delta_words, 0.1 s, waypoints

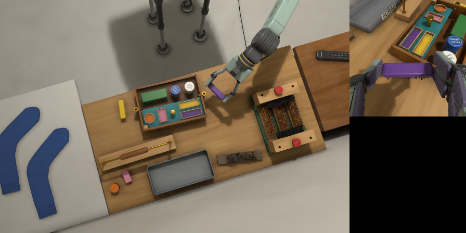R 167 1000 208, -56 63 -54, -70 1 72, 79. Base. Camera 1923, 0 99 11, 100 0 0

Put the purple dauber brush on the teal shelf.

R left 20 near 20 ccw 13 tipleft 1 close 9 B500500500
